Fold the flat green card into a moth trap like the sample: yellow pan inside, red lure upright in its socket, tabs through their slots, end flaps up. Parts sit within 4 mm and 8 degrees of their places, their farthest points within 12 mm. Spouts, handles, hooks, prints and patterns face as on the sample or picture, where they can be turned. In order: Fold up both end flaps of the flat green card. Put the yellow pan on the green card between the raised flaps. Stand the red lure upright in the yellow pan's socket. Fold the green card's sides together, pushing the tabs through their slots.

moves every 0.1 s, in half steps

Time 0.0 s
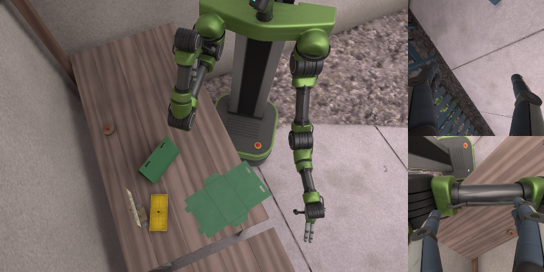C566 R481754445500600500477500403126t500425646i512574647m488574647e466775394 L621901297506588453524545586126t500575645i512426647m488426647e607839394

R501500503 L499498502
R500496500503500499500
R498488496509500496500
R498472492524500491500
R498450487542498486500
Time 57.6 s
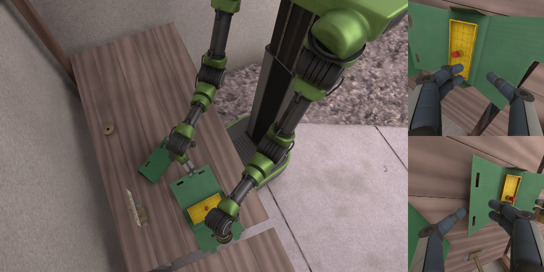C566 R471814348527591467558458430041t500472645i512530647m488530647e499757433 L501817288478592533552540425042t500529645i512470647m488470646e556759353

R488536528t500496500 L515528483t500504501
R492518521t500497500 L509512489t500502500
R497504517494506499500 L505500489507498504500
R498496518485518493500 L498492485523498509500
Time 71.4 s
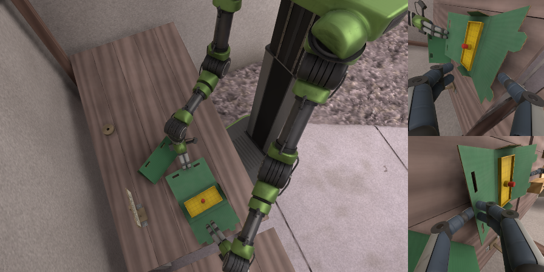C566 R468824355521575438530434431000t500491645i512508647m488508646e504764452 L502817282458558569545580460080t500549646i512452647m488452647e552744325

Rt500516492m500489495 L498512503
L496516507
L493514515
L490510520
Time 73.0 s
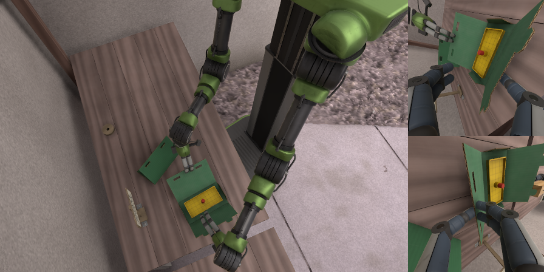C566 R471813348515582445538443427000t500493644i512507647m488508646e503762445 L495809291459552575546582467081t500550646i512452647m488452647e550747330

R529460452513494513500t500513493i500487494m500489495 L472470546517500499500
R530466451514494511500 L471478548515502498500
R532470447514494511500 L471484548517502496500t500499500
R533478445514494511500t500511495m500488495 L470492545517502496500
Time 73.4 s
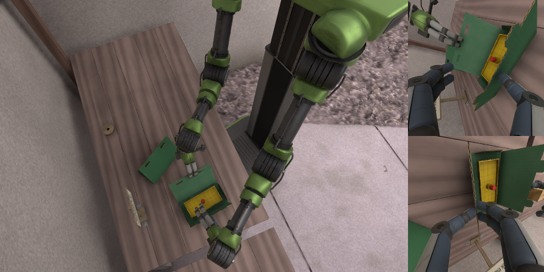C566 R475807340511587451543452424000t500494643i512507646m488508646e503759436 L491805298460547579547584474080t500549645i512452647m488452647e548747332

R535482444514494511500 L472498546517500496500
R535490444515492509500 L470504545517500496500
R535496444515492509500 L473510544514500497500
R533502445516494508500 L475514541511502497500
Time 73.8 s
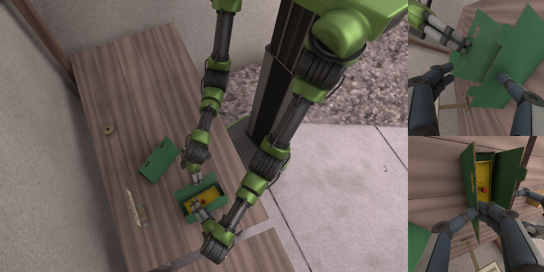C566 R481804331508591459549461422000t500495643i512507646m488508646e504753425 L486805305462540583549585481080t500549645i512452647m488452647e545746332

R530508451515494507500 L479518539508502498500
R524510461511496505500 L484516530
R516510474507496504500 L488512523t500501500
Rt500509497i500485493m500486493
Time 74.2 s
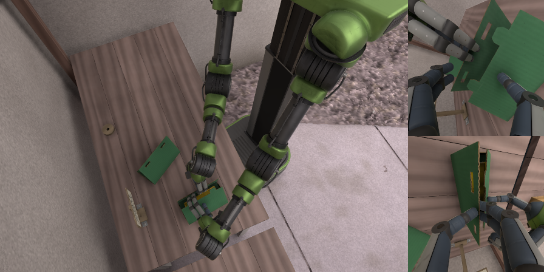C566 R485805324505594465552468421000t500495642i512508647m488509647e505747415 L483808310463538585550585484079t500548645i512452647m488452647e543746333

R504508498
hold
Lt500501500
Lt500501500
hold
R501506503t500506498i500485493
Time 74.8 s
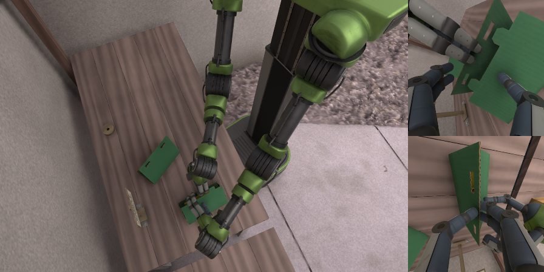C566 R485805323505594466553468421000t500495643i512508647m488509647e505746414 L483808311463538585550585484080t500549645i512452647m488452647e543746334

R502506501503500499500t500505499i500486494m500487494 L501498503
R505508496t500504499 L502498501
R508510491504498500500i500487494m500488494
R510512487505498503500t500504499 L502496501
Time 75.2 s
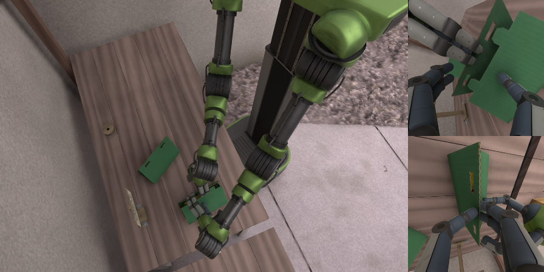C566 R486805322505594467553469421000t500495643i512508647m488509647e505745412 L483808310463538585550585484080t500549645i512452647m488452647e543746333

R510512487505498503500t500503500 L503496499
R510512487505498503500 L504494498
R508514486506498501500 L504494498t500501500
R509516485t500503500i500487494 L505492496
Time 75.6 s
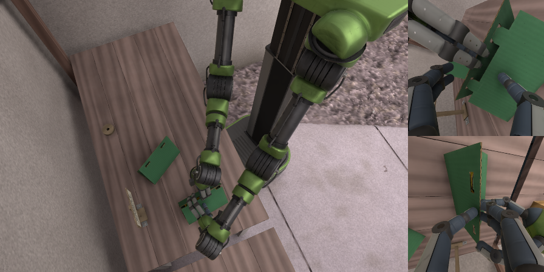C566 R488806319503596471554474420000t500495643i512509647m488509647e506741407 L483807310463538585550585484080t500549645i512452647m488452647e544746333

R509516485504498500500t500502500 L505492496
R510516487 L505492496
R509516489501498498500 L504494498
R508516491 L502496497
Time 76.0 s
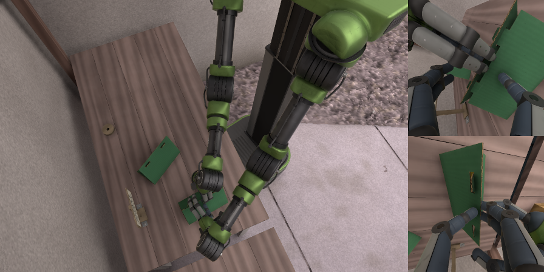C566 R489808316503596473555475420000t500495643i512510648m488510647e507736403 L484806309463538585550585484081t500550645i512452647m488452647e544745333

R507516493499498497500i500487493m500488494
R506514494 Lt500499500
R504512498498498499500
R502508501t500506498i500488495m500489496 L501498503
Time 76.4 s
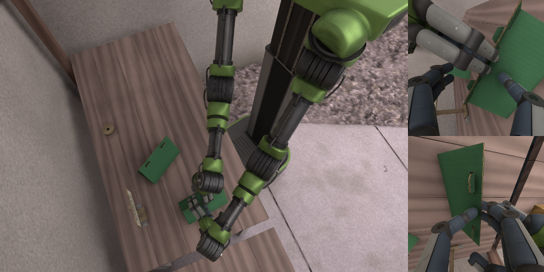C566 R489808315504596473556476420000t500495643i512510648m488511648e507733400 L484806308463538585550585484080t500549645i512452647m488452647e544745332

R500506504
R499504506
hold
R499504506
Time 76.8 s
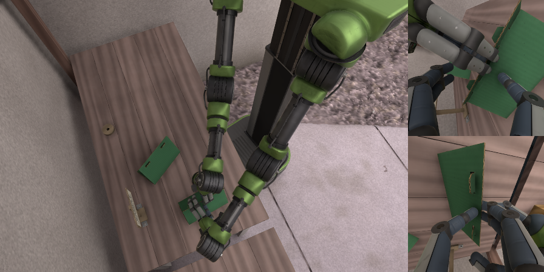C566 R489808315504596473556476421000t500495642i512511648m488511648e507734401 L484806308463538585550585484080t500549645i512452647m488452647e544745332

hold
hold
R501500503t500504499i500491496m500491496 L504496498
R499498502500500500500t500501500i500497499m500497499 L509496489
R500498500t500499500i500501500m500501500 L515494476
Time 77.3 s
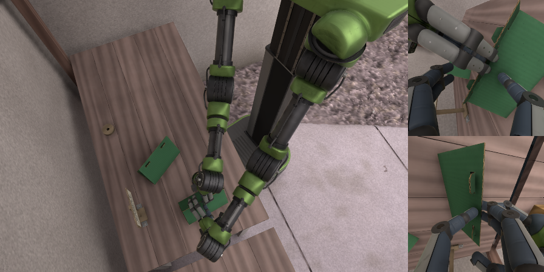C566 R489808315504596473556476421000t500495642i512511648m488511648e507734401 L485806308463538585550585484080t500549645i512452647m488452647e544745332

L521492466
R501496503t500498500i500501500m500502500 L525490459
R501492503t500499500i500500499m500500499 L529488457
R501484506t500493501i500505499m500505499 L528488458
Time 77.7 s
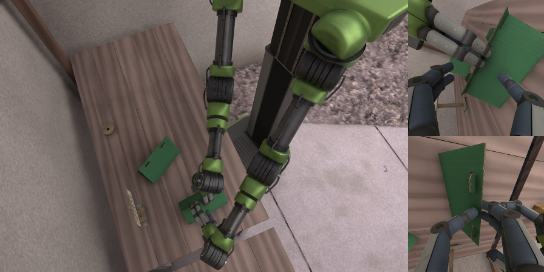C566 R489808315503596473556476421002t500494642i512513649m488513648e507734401 L488805301463537585550585484080t500549645i512452647m488452647e544741327

R501476506t500480503i500514498m500512499 L526490462
R501464506t500476503i500516498m500512499 L523492467
R500456504t500486502i500510499 L518492474
R500460504499498502500i500503500 L512488481498496499500
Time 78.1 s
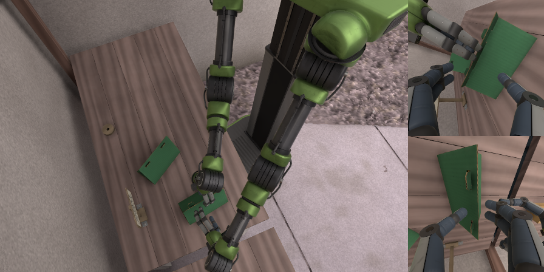C566 R489804315504596473556476421031t500475645i512525647m488523647e507735402 L491804296463537585550585484080t500549645i512452647m488452647e544736321

R505472508498496503500t500497500i500503500m500505500 L503484488497492501500
R523484528490494501500t500496500 L501480491496488500500
R543492552480492497500i500504500m500504500 L501478494496490502500
R568500577473492490500t500496500i500504500m500504500 L508482495
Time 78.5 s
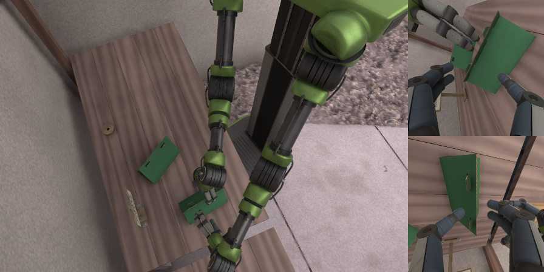C566 R492800317504595469558473423041t500470645i512529647m488528647e508741408 L492802292459539582551585485080t500549645i512452647m488452647e546738322

R585506587471492487500t500496500i500504500m500504500 L511488497500498504500
R601514588473494486500t500494500i500506500m500507500 L513492498
R608520580478496486500t500496500i500504500m500504500 L512494496501498503500
R613524572483498490500t500494500i500506500m500506500 L509494496501496503500
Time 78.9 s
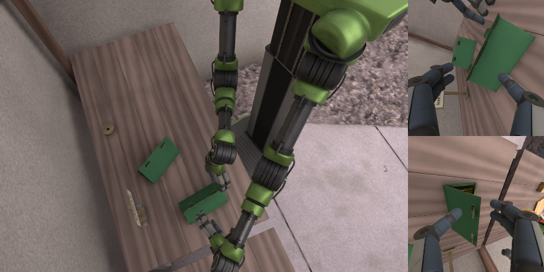C566 R507802330511589456558458431052t500465645i512534647m488534647e513756429 L493801291457538582549586486080t500549645i512452647m488452647e547739322

R615526566488500493500 L508494498498496503500
R611524564 L508492502498494503500
R603522558 L507490504
R580518549 L507490504499494502500
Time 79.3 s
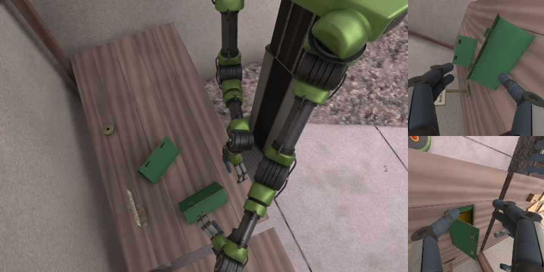C566 R525806340514586451557453433060t500461645i512538647m488538647e518761441 L494800291454538580548587487080t500549645i512452647m488452647e549741324

R557512537
R531506522
R514502511
hold
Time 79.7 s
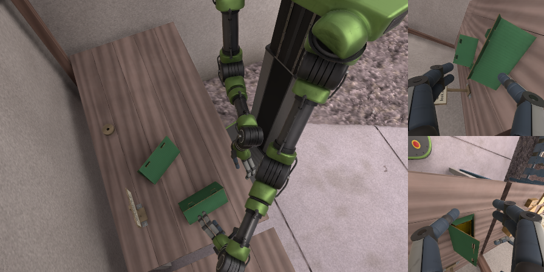C566 R532807344514586451557453433060t500461645i512538647m488538647e519762444 L495799291453538579548587487080t500549645i512452647m488452647e550742324

hold
hold
R494492499498500499500
R485486493497500498500
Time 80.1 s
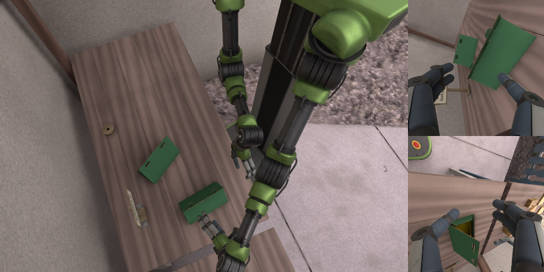C566 R532807344514586451557452433060t500461645i512538647m488538647e519762444 L495799291453538579548587487080t500549645i512452647m488452647e550742324

R471472478494498494500
R461460464495496490500
R451450449494494487500
R448444440492494486500
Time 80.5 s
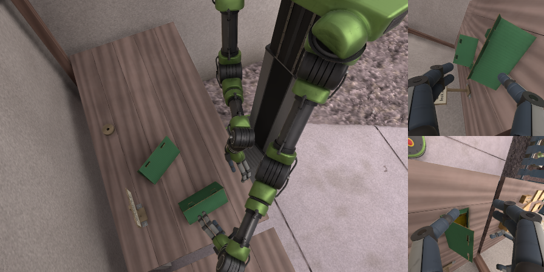C566 R525801338520584449556447436060t500461645i512538647m488538647e518761441 L495799291453538579548587487080t500549645i512452647m488452647e550742324

R456446433495496490500
R466450432497498493500
R479460443
R486470461
